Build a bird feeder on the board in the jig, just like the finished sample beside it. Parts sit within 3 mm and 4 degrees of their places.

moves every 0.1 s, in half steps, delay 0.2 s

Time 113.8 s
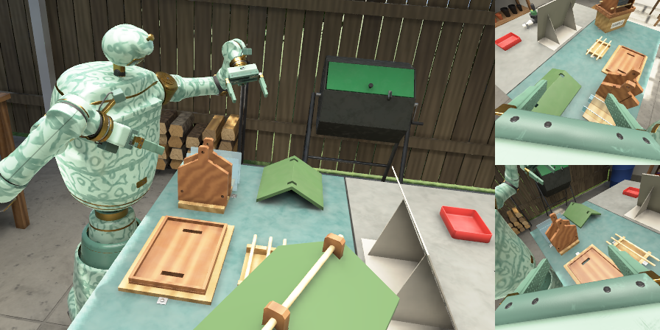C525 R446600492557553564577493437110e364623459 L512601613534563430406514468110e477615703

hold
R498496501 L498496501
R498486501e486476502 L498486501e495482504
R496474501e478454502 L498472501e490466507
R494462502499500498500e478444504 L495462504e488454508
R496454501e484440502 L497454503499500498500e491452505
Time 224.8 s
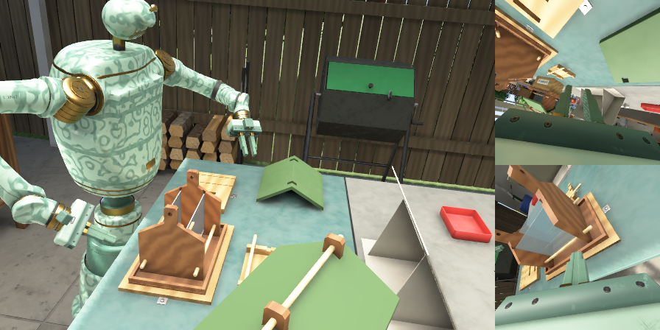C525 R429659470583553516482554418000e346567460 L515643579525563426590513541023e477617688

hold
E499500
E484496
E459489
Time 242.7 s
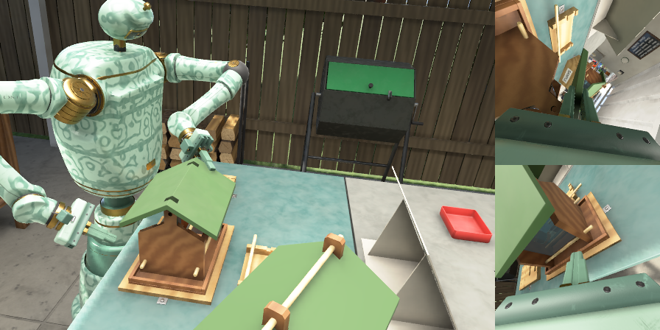C525 R429659470583553516482554418000e346567461 L486630517551533420549413495012e497580613

L498498501496500502500
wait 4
L498498501
L497500504
L497502504e495498496
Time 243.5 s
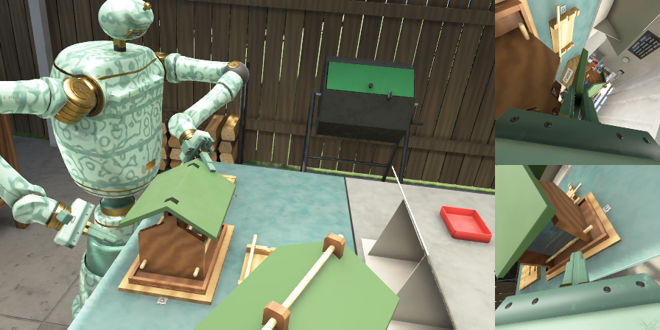C525 R429659470583553516482554418000e346567461 L486631517550533420549413495012e497581613

L498502501e495500496
L497504499e499506498
L499508503e499512498
L499508503e501512502
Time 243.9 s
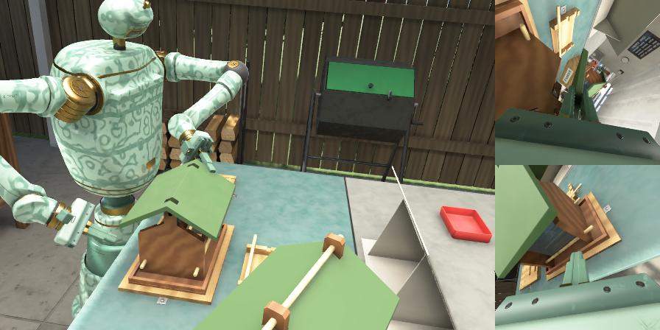C525 R429659470583553516482554418000e346567460 L486631517550533420549413495012e497580613

L500492500e501496502
Le501492502
hold
hold
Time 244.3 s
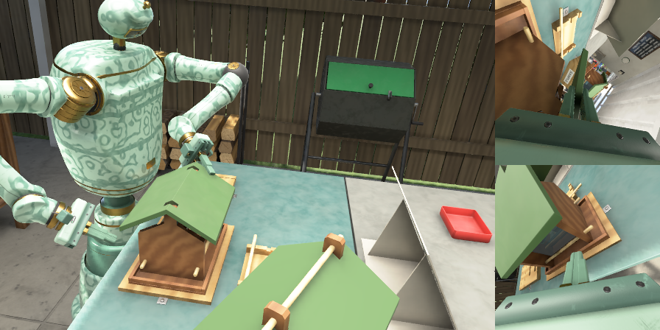C525 R429659470583553516482554418000e346567461 L486633517550533420549413495012e497581612

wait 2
L499492503
L499486503
L498488501
hold
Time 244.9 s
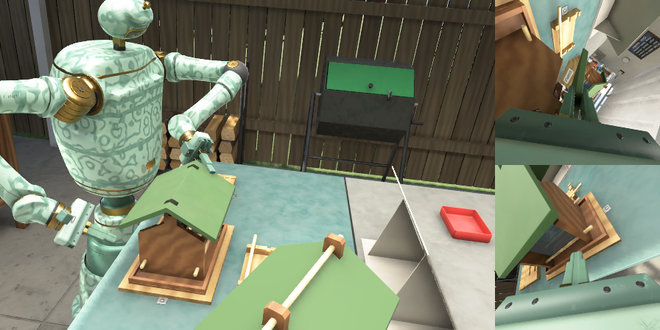C525 R429659470583553516482554418000e346567461 L486632517550533420549413495012e497580612

L498496501
hold
hold
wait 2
L500498500
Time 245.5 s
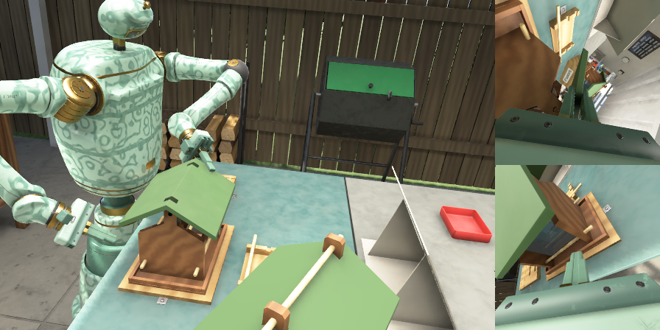C525 R429659470583553516482554418000e346567461 L486630517550533420549413495012e497579613

L499500498
L499502498
L499504498
L500506500
L498506501
L499506503
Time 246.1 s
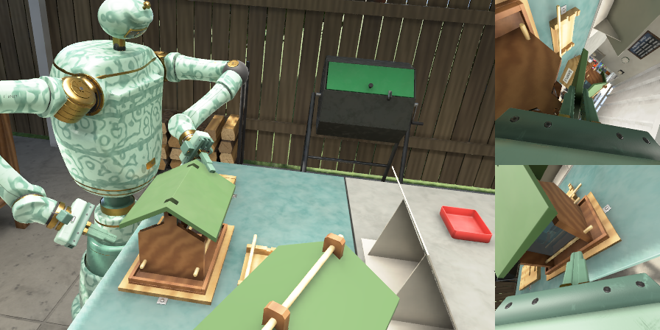C525 R429659470583553516482554418000e346567461 L486631517550533420549413495012e497580612

L498508501
L500508500
L500508500
L500508500
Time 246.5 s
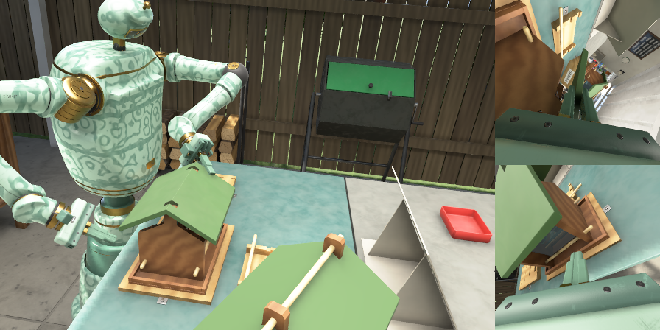C525 R429659470583553516482554418000e346567461 L486634517550533420549413495012e497582612

L498508501
L498508501
L498508501
L498508501
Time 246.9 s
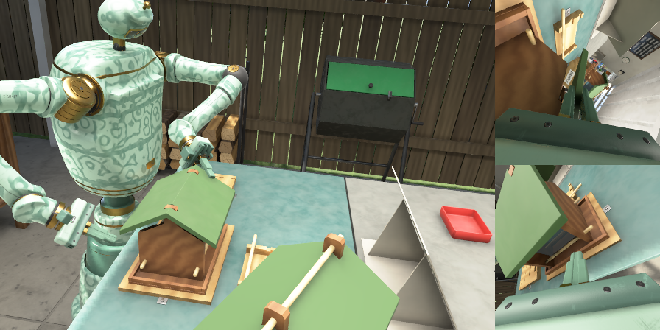C525 R429659470583553516482554418000e346567461 L486636517550533420549413495012e497584612

L498510501
L500510500
L500508500
L498508501
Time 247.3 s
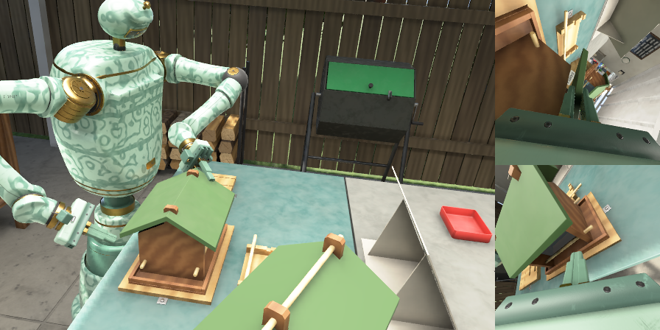C525 R429659470583553516482554418000e346567461 L486639517550533420549413495012e496586612

L498508501
L498508501
L498508501
L500506500e497500495
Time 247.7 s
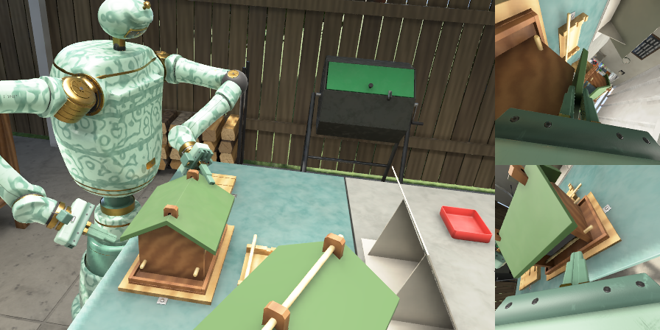C525 R429659470583553516482554418000e346567461 L486641517550533420549413495012e496588612

Le497496495
hold
hold
L500500500500500500514
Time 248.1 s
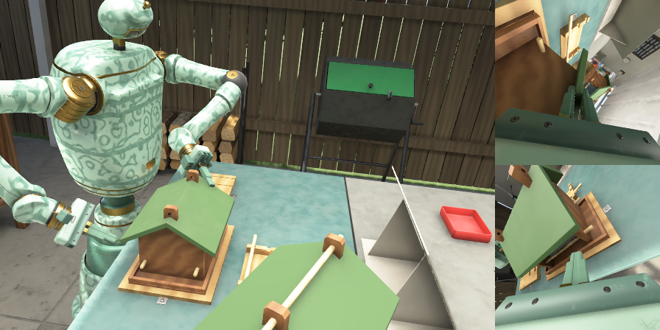C525 R429659470583553516482554418000e346567461 L486643517550533420549413495012e496588611

hold
hold
hold
hold
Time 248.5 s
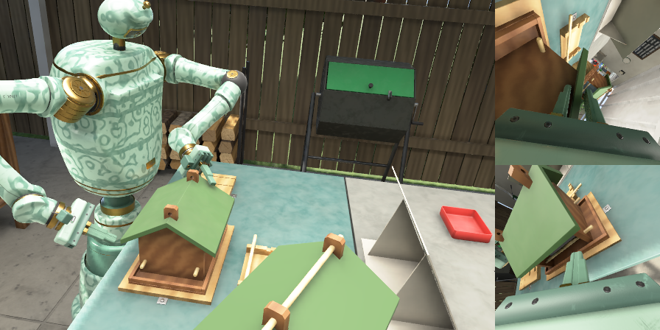C525 R429659470583553516482554418000e346567461 L486643516550533420549413494026e496588611

hold
R500500500500502500500 L496496506500500500504
R501500497500504500500 L493494513
R499498494500506500500 L488490520
R500498491500510500500 L482488530
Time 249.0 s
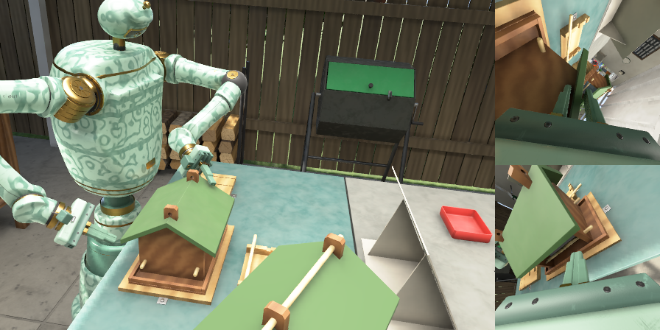C525 R429659470583553516481554418000e346568461 L486643517550533420549413495026e496588611

R500500491500512500500 L480486544
R501500488500512500500 L484488551499500503500
R501498488500512500500 L501498549500500509500
R499498489500514500500 L522512538502500517500e513480547
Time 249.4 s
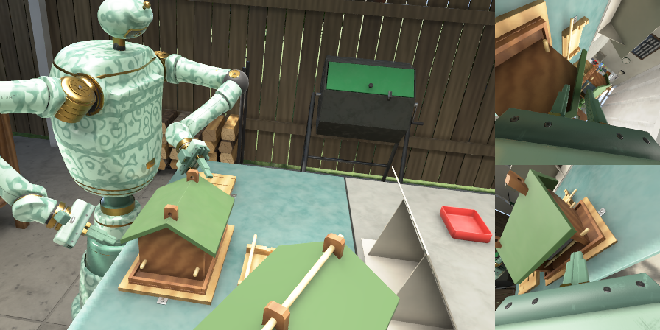C525 R429659468584553510476554420000e344569462 L482640524550533420549413495030e498588615

R500498487500514500500 L549528520504500529500e511470548
R500500487498514501500 L570544500505500540500e509472545
R500500487498514501500 L583554491505502545500e506476533
R500496487500512500500e479514515 L586554487506502546500e503486523
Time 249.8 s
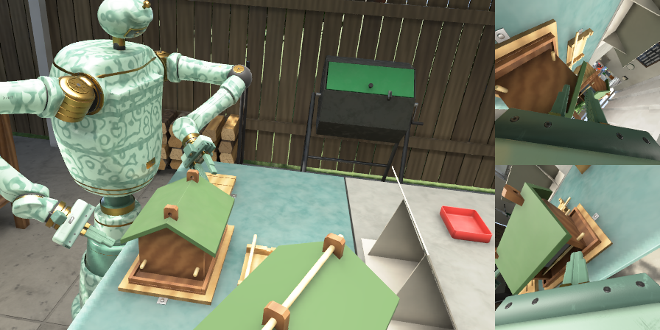C525 R429659466585553502468554422000e340571464 L487643532545541421561421494030e500585625

R494492483498508501500e444536545 L575546488506502542500e501496511
R493494486497508499500e414578578 L562536490505502536500
R499504498502508499500e421612590 L555534489505502531500
R505506506504506498500e455594566 L557540484505500531500
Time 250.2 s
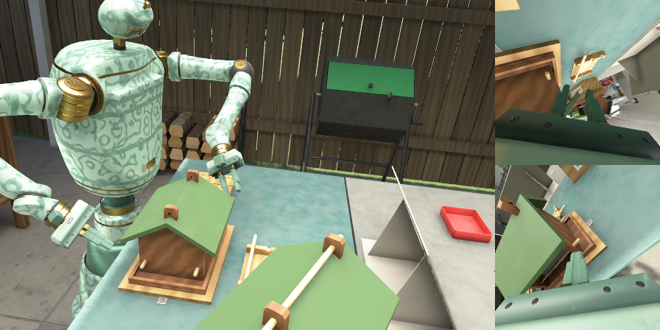C525 R429659462584554494461553425000e333576469 L505654529528556422583445491030e501583631

R508502503502504499500e480550535 L559546479503500532500
Re495518512 L545546470503500523500
L525540462502500512500
L510536459501500506500
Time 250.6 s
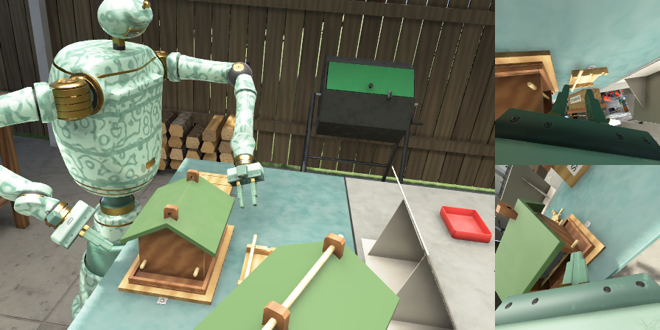C525 R429659462584553490458554427000e322594483 L518663526513563423594467489030e500585625

L504532464
L502524474
L499514485
L498504492
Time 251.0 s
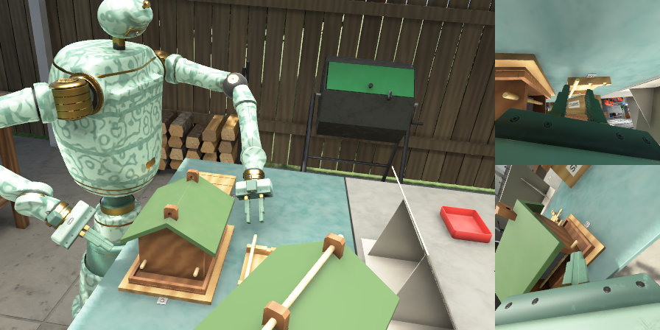C525 R429659462584553490457554428000e321595484 L522671517509564424596473488030e496592613

hold
hold
hold
hold
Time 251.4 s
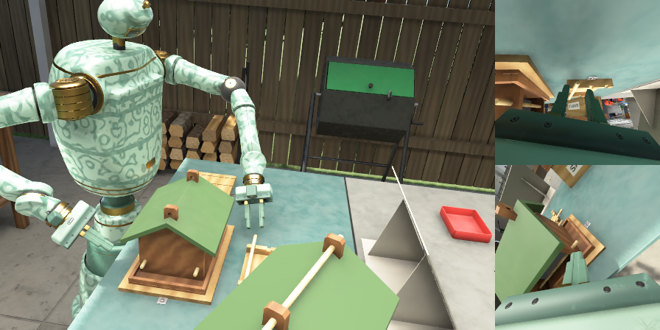C525 R429659462584553490457554427000e322594483 L522673515509564424596473489030e495594610

L499502498
L500508491
L501514484
L502518477
L501522475
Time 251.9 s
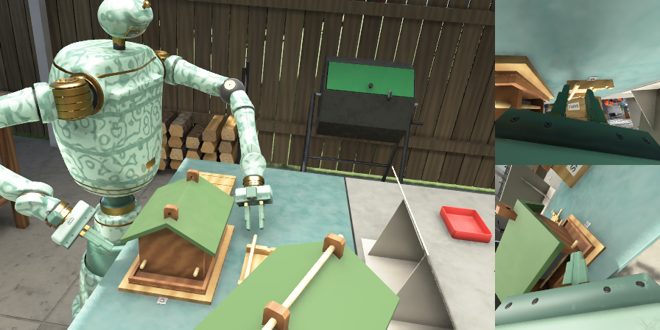C525 R429659462584553490457554427000e322594483 L522675514509564424596473488030e494595609

L502520477
L501514484
L500508491
L500504496
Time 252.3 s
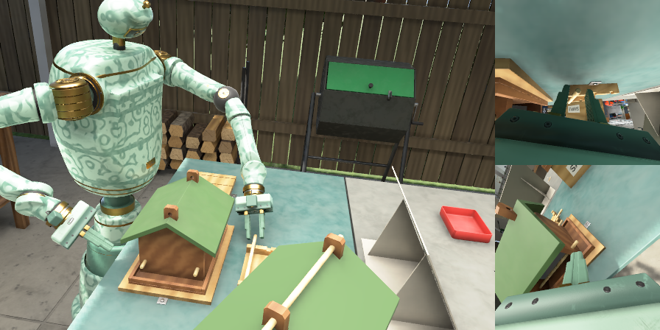C525 R429659462584553490457554427000e322595483 L522679508509564424596473488030e490601603

hold
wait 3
L500498500500500500470
hold
hold
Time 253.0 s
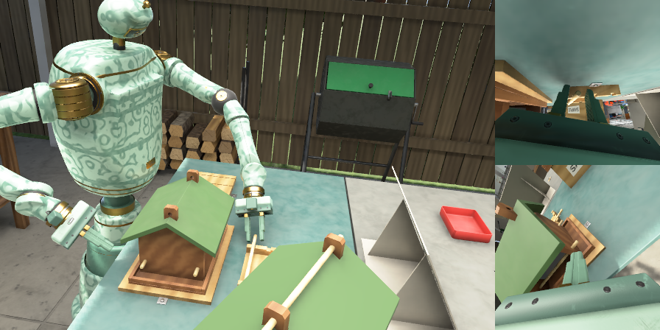C525 R429659462584553490457554427000e322594483 L522680508509564424596473489030e489602601

hold
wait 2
L498494501
L499484503
L502470504
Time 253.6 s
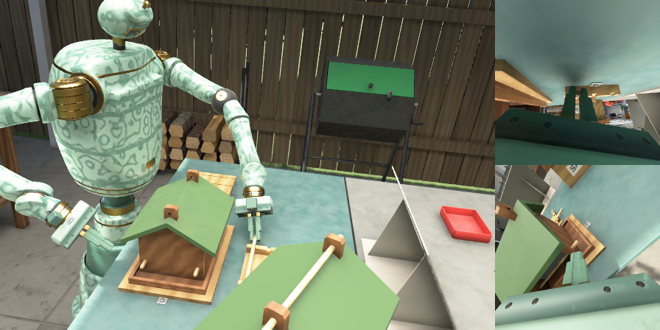C525 R429659462584553490457554427000e322594483 L522680507509564424596473488009e489602601

L501460506
L499448521
L500440540
L502436564
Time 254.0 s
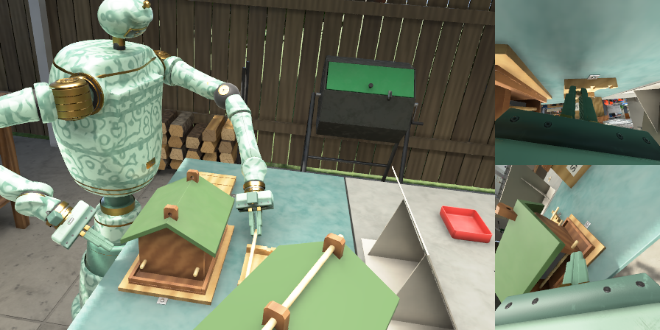C525 R429659462584553490457554427000e322594483 L522674508509564424596473489009e491596602

L502434582
L502436591501502502500
L498440593
L496448597501502506500
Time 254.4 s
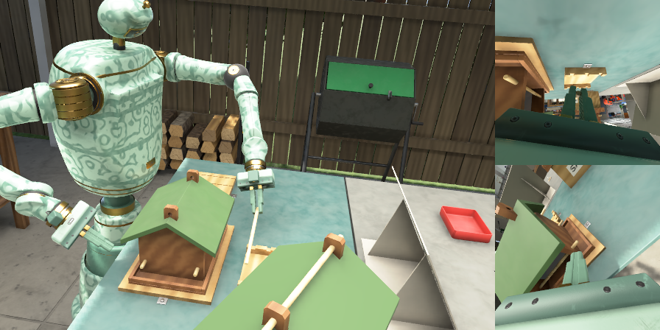C525 R429659462584553490457554427000e322594483 L523661521510564424596473489009e498581617

L493452605502502508500
L491458606502502508500
L489462605501502511500
L490462607501502511500
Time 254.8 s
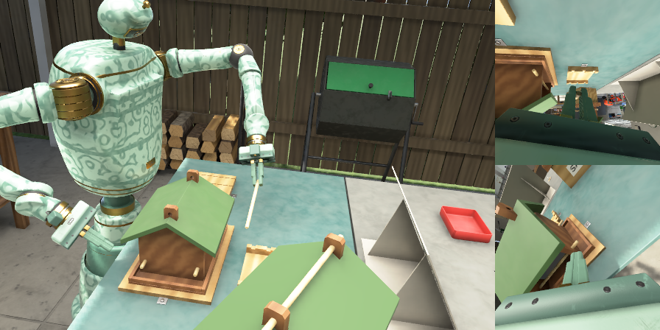C525 R429659462584553490457554427000e322594483 L522648543507565424596476488009e500568638

L491462608501500511500
L487460610502500512500e463472602
L485462607503502510500e458496614
L475470596503502510500e454506607
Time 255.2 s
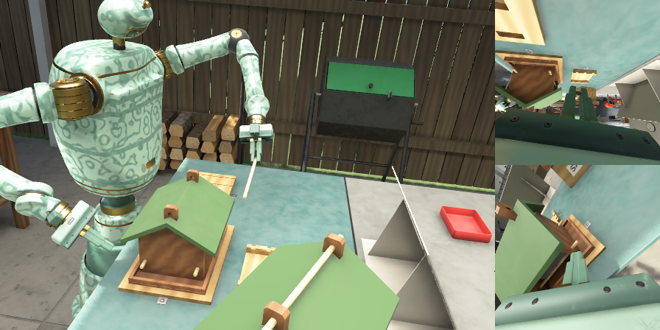C525 R429659462584553490457554427000e322594483 L520640566503565424598482488009e495557658

L457478578503502510500e453516596
L429488555503502510500e455520582
L407496537503500510500e456528572
L397502522501500511500e461530560
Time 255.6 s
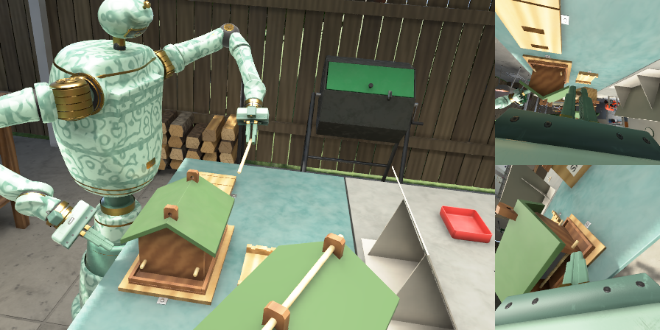C525 R429659462584553490457554427000e322594483 L513633587498566425599490487009e485558681

L398506512501502511500e470528547
L418508502e485522523
L443508494501500506500e498512505
L469506489e507508496
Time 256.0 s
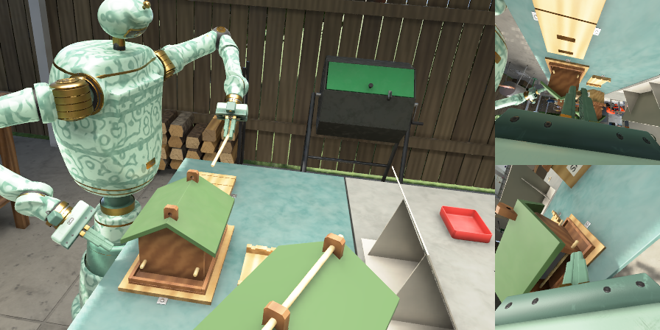C525 R429659462584553490457554427000e322594483 L492633592493566426599497487009e476564694

L488504490e509502491
L497504495e507500492
L499500498e502502499
hold
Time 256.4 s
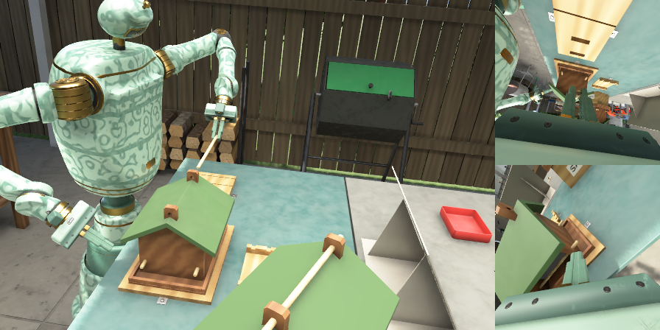C525 R429659462584553490457554427000e322594483 L484634590491567426599499487009e477565694

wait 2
L500500500
hold
L500500500
hold
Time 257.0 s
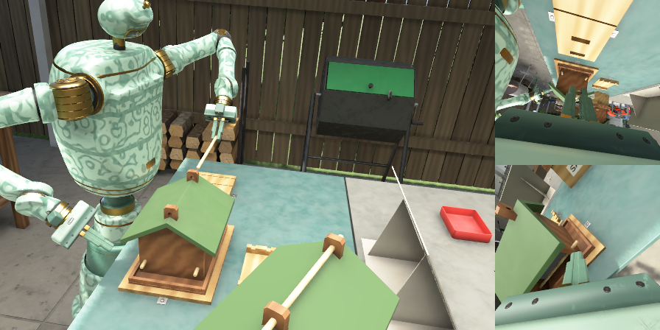C525 R429659462584553490457554427000e322594483 L484635589491567426599499487009e477565694

hold
L500500491
L498500483e515494481
L496500479e517496480
L495500478e518494477
L495500478e518490475
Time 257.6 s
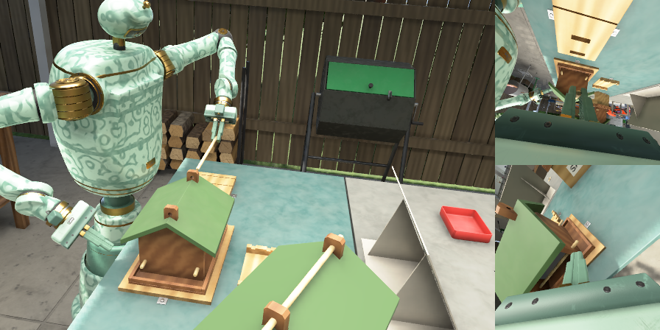C525 R429659462584553490457554427000e322594483 L484635588491567426599499487009e479564692

L498500479e517490476
L497500481e514492479
L495500482500502500500e513496482
Le507500492
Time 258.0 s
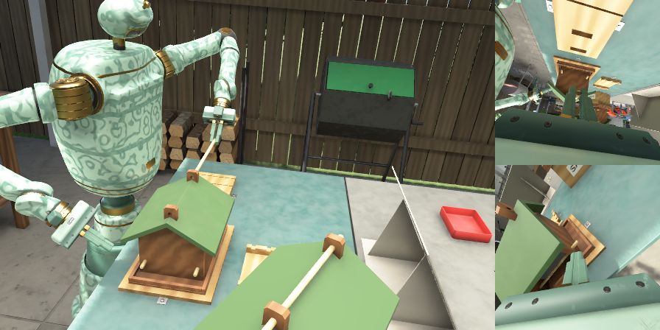C525 R429659462584553490457554427000e321594483 L483635583491567426599499487009e483563686

hold
hold
hold
hold
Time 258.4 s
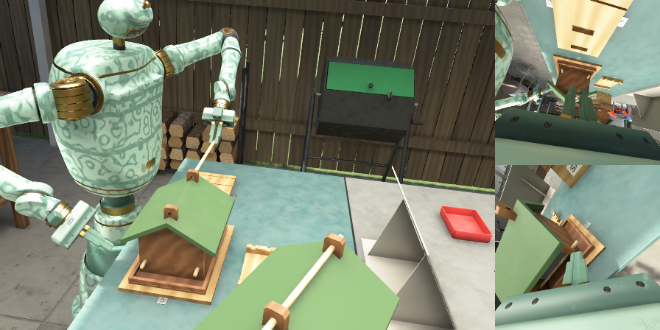C525 R429659462584553490457554427000e322594483 L483635580490567426599499487009e485562684

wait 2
L499498498
L500498496e503502496
L502498495e503510501
L500498496e502510504
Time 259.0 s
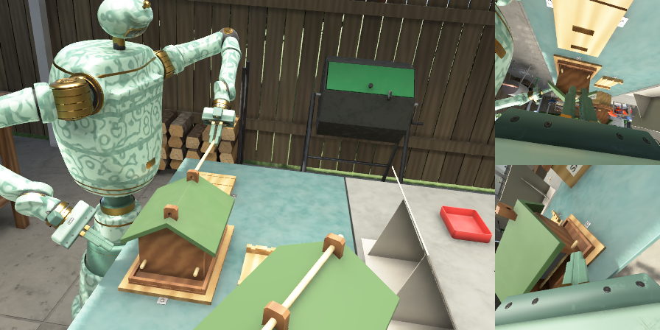C525 R429659462584553490457554427000e322594483 L483635580490567426599499487009e485562683

L500500496e503508501
L499500494e504508495
L497498495e503510501
L498498496e502512504
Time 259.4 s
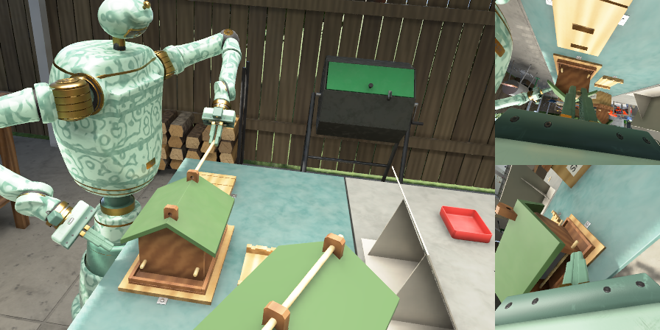C525 R429659462584553490457554427000e322594483 L483635579490567426599499487009e486564683

L499500494e504510500
L498500492499500498500e505508497
L498500492e504510495
L498498492e504510495
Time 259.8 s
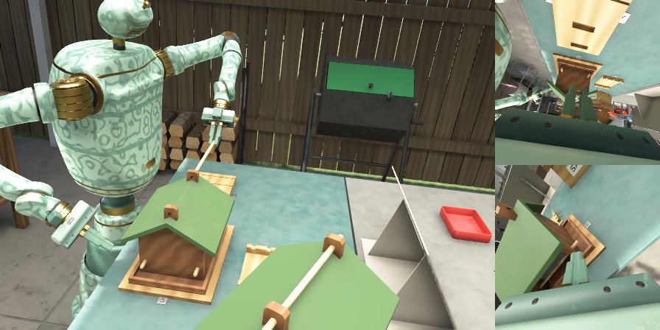C525 R429659462584553490457554427000e322594483 L483635578490567426599499487009e486566683

L497498490e506514495
L498498492e504518500
L499500494e504518498
Le501510502
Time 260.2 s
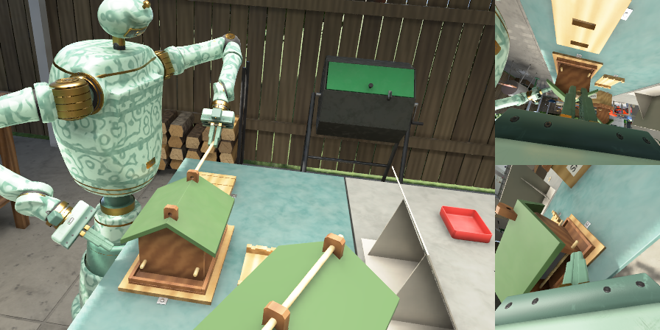C525 R429659462584553490457554427000e322594483 L482635576491567426599499487009e488568682

hold
hold
L500498500
L498498496e503512501
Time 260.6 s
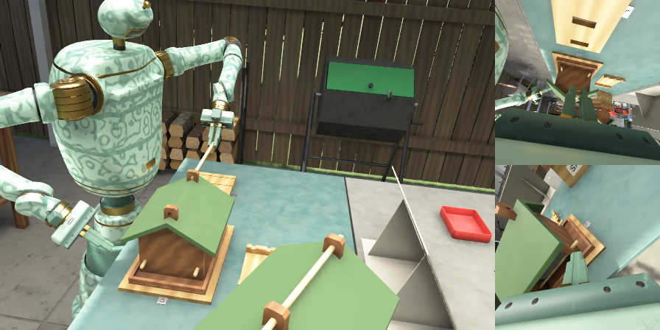C525 R429659462584553490457554427000e322594483 L482635575491567426599499487009e488571682

L498500492e503528505
L496500488e504546500
L495500482e506562504
L496500479e507564496
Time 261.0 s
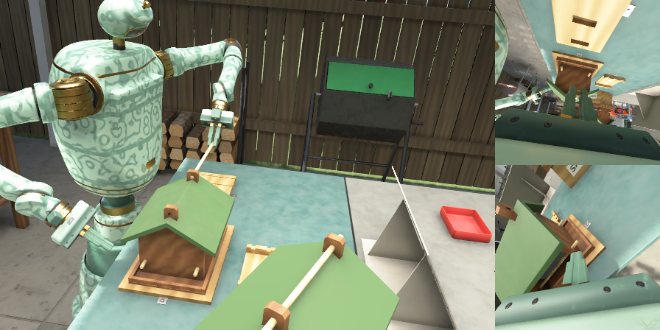C525 R429659462584553490457554427000e322594483 L482635574491567426599499487009e488573683

L498500479e506560490
L498500479e506552486
L495500478e507546483
L494500476e508542480
